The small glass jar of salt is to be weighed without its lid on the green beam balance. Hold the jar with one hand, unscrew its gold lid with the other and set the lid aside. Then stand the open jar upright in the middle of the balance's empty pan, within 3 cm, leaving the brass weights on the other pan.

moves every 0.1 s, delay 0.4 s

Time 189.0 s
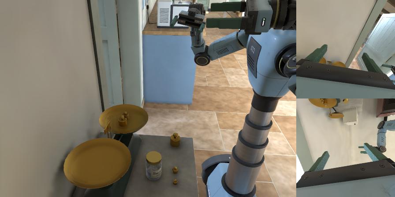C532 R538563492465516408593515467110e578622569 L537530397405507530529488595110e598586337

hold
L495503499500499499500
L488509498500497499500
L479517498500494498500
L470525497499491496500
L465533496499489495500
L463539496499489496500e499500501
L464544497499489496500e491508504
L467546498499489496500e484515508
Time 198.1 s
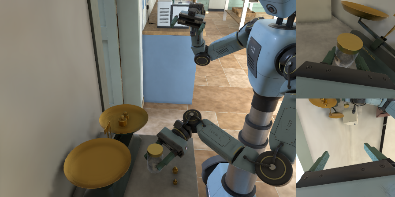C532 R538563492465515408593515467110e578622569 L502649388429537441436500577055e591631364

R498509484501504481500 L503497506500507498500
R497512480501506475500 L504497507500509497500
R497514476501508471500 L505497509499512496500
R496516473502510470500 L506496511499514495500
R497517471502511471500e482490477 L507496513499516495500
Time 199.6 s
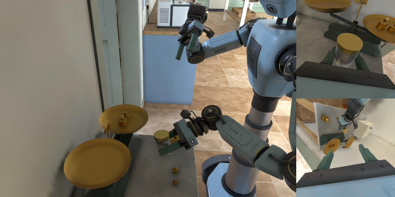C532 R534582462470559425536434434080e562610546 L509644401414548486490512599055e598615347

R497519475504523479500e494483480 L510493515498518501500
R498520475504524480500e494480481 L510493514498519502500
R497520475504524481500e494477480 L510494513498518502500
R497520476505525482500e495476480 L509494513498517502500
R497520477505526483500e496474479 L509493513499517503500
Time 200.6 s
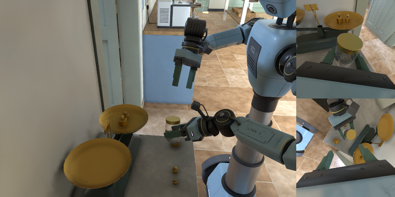C532 R531603434481589459429458443080e555592520 L519638417421547539553520582055e605593336

R498513490503512496500 L504498504500505501500
R498510493502506498500
R499508495501502499500
R500504497
hold
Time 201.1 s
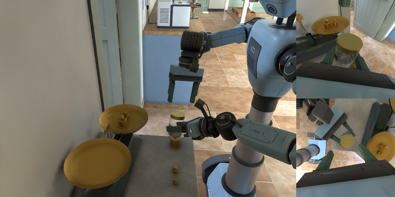C532 R529613425487596475405481476080e557584507 L523637421428543554567525570055e606588335

hold
R498508497499499500494
R495516493500498501500 L500499500
R495518493500497501500
R497514495500497501500
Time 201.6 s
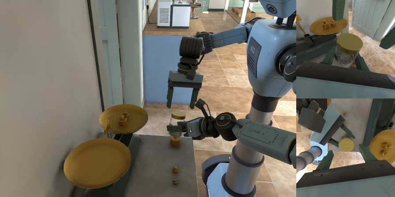C532 R529617423488597478403484481080e558584503 L523636422429543556569525568055e606588335

R499508498
R500503499
L500499500
R500500500500500500460
R500500500500500500460
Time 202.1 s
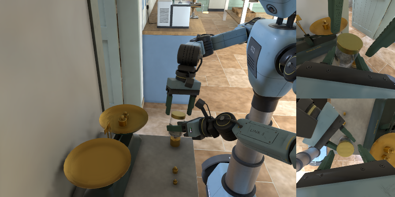C532 R527623420488597477404483478074e559586501 L523636421429543556569525568055e606588335

R500501500500500500460
R500501500500500500460
R500500500500500500490
R500500500500500500490
R500500500500500500490
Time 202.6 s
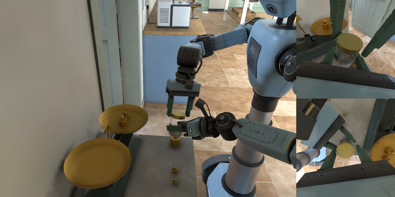C532 R527624420488597477404483477056e560587501 L523636422429543556569525568055e606588335

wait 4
R500500500501491502500
R500500500503480505500
R501500500504466508500
R501500500506456510500
R501500500507450511500
R501500500507447512500
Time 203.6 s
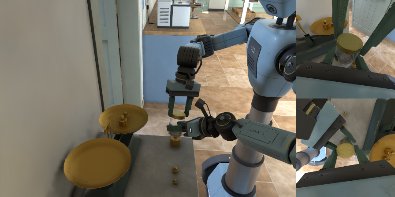C532 R527624420488597477405482473054e560586501 L523636421429543555568525569055e606588335

R500500500507446512500
R500500501508446513500
R500500501508447513500 L500499500499500501500
R501500501508447513500
R500500501508447513500
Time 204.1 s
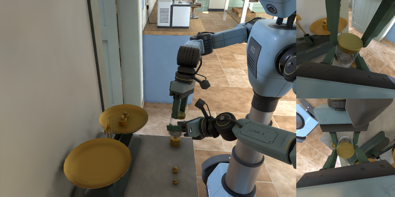C532 R527624420488596477448474419054e559583502 L523636422429543556569524568055e606588335

R500501501509447513500
R500501501509446513500e501498498
R499500501508446513500
R499500502508447513500
R499500502508447513500 L501499499
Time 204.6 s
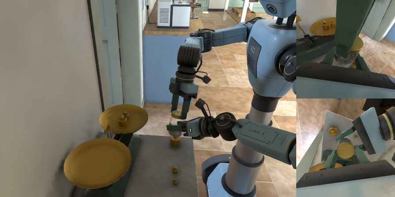C532 R527624420488596476554486417054e558580503 L523636422429542556569525568055e606588335

R499500502508447514500
R498500502508447514500
R498500502508447514500
R498500502507447514500
R498500502507447514500
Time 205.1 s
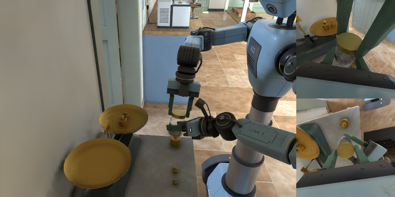C532 R527624420489597477599511500054e558578503 L523636422429543556569525568055e606589335

R498499501507447514500
R498499501507447514500
R498499501507446513500
R498499501507446513500e499501501
R498499501507448513500
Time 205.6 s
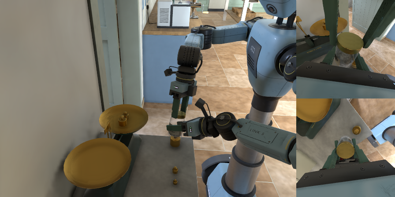C532 R527624420488597477550525583054e558576503 L523636422429543555569526568055e606588335

R499499501506456511500
R499499500504466509510
R499500500502481505509
R500500500501493502500
hold
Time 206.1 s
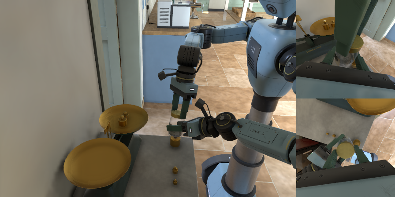C532 R527624420488597477453515587054e558575504 L523636422429543556569525568055e606588335

hold
R500499500498501503500 L501500501502500499500
R499499499495501507500 L501500502504500498500
R498499499491501510500 L501500503506500497500
R498498500489501513500 L502500504507501497500
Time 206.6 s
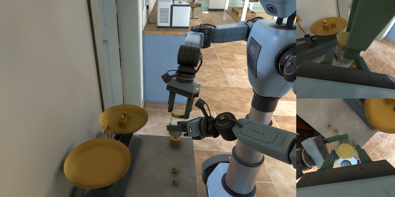C532 R527623420487596477427507568063e558575504 L523636422429543556569525568055e606588335

R498497500488501514500 L502500504507501496500
R499497499489501514500 L502499504507500496500
R499498499489501513500 L502499504508500496500
R499498499489501513500 L502499504507500497500
R500498500491500510500 L502499503506500498500
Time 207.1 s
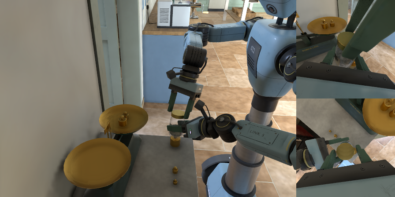C532 R526623420474590467427504568063e555575512 L524636423431541560570517569055e606589335

R501498500494500507460 L501499502504500498500
R500499500497500504460
R500500499499500502460 L500499500
R499501500500500500490
R499500501500500500490
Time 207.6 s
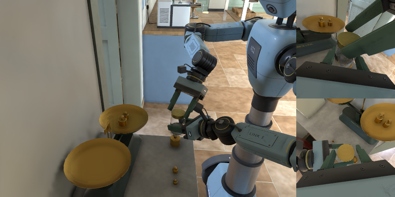C532 R526622420454574451428501569063e553578521 L525636425434537565571503571055e607590335

R499497501500500500490
R499495501
R499495501 L500499500501500500500
R500497500
R500498500
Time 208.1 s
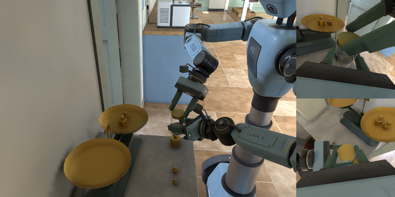C532 R526621420451570448428500569053e553578523 L525636425434537565571501570055e607590335

hold
hold
hold
R501494500
R501488500 L499500499
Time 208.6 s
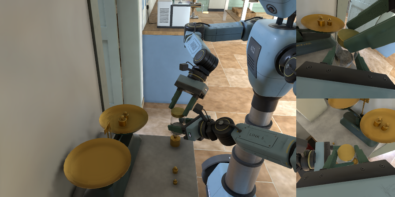C532 R526620420451570449428500569053e553577523 L525636425434537566571501570055e607590335

R500486500 L495501494500498500500
R500488500 L489501487500497500500
R500489500 L481500478499494499500
R500490500 L474497471499492499500
R500493500 L470490466499490500500
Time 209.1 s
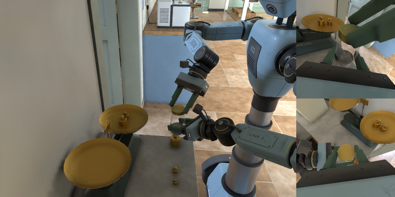C532 R526616420451570448428500569053e553576523 L524636424434537566571501571055e607590335

R500496500 L467482463500489500500
R501497498 L466474463500488500500
R502500495 L467468466500487500500
R503507492 L467465468500487500500
R504514491 L466465469500487500500
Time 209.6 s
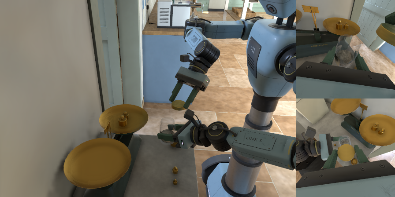C532 R526611420451571449428500569053e553573523 L512635411426539556561501580055e606587335

R505524489 L464467470500487500500
R506531487e503522485 L462472470501487500500
R507538486 L459480469501486501500e479514508
R506542487 L457490468500486501500
R506546487 L458503471500487501500
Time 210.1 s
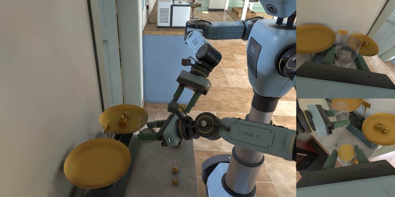C532 R527615416451571449428500569053e554574520 L494618393416539537541501591055e604582335

R506542487 L461507473500488502500
R506542488 L468513477500489501500
R505540490 L474514481500490501500
R504537492 L481513487500492501500
R503534495 L487510491500495501500
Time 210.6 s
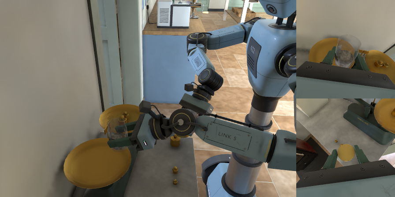C532 R530637409451571449428500569053e556587512 L471613377409539516518501598055e593590339

R503529497 L494505495
R501524500
R500518501
R500513501 L500499501
R501508500
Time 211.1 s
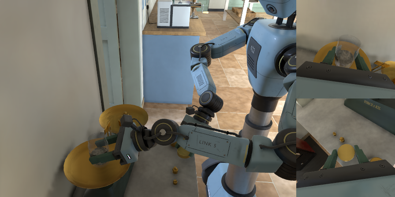C532 R532657404451571449428500569053e561599505 L460619369407537504504501600055e584597346

R501505500
hold
R500502500
hold
hold
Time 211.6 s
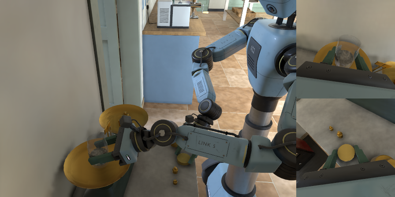C532 R532664404451570449428500569053e563604504 L460619369407537504504501600055e583598346

R500501500500500499513 L500502500
L499504500
R500500500 L499505501
R501497500500500500500 L499506502
R501486501 L499507502
R501474502 L498507502501499500500
R502463504498500502500 L498507502
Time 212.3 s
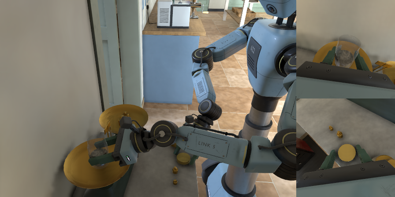C532 R532665404451571449428500569066e563604504 L460620369407537504504501600055e583598347

R505457506496500503500 L499507501
R508455511495500504500 L499508501
R511458514495500504500e491488521 L499508502
R512466515495500504500 L499506502
R511476513495500503500 L500504501
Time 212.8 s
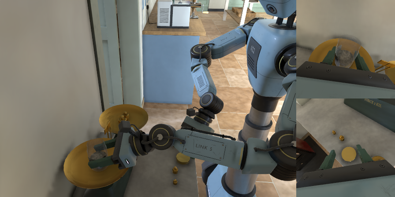C532 R533655405450570448428500569066e560598506 L459624370407537503503500600055e582601348

R506487508497500502500 L500503500
hold
hold
hold
hold
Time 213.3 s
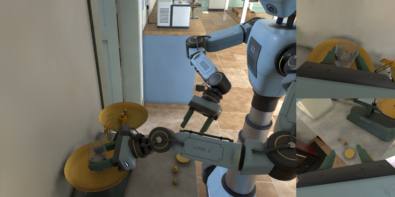C532 R539635412446561442428502569066e556592517 L458627371407537503503500600055e582602349

hold
L500500500500500500529
hold
hold
hold
hold
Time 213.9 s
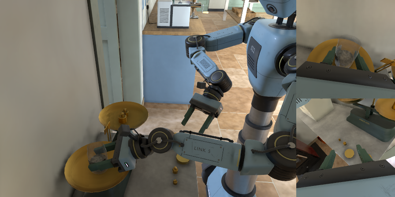C532 R539634413446560442428502569066e556592518 L458627371407537503503500600055e582602349

hold
L503498500500500499500
L510494500500500497500
L519488500500500495500
R501500500 L527483499500500494500
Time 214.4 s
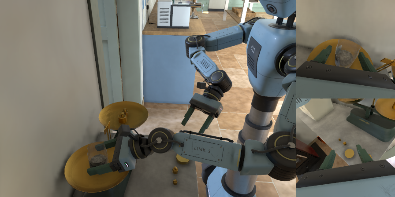C532 R539634413446560442428502569066e556592518 L458627371407537503503500600084e582602349

L532481499500500494500
L534481499500500495500
L534481499500500495500
L534482499500500494500
L531484500500501494500
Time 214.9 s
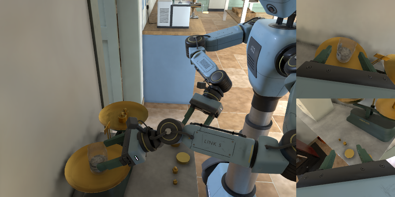C532 R539634413446560442428502569066e556592518 L466623370410543503503500600084e586597344

L524488500500501495500
L515493500500500496500
L506497500
hold
hold
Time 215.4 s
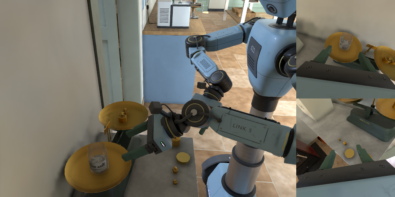C532 R539634413446560442428502569066e556592518 L485612370415552503504500600084e599584336

hold
L500500500
hold
hold
hold
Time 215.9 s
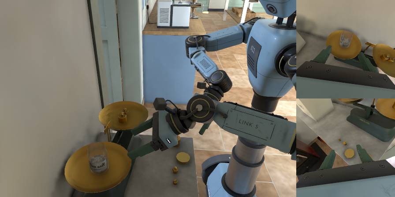C532 R539634413446560442428502569066e556592518 L488611370416555503503500600084e601582335

hold
hold
hold
hold
hold
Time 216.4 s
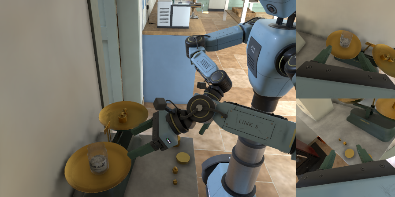C532 R539634413446560442428502569066e556592518 L487611370416555503503500600084e601582335

done
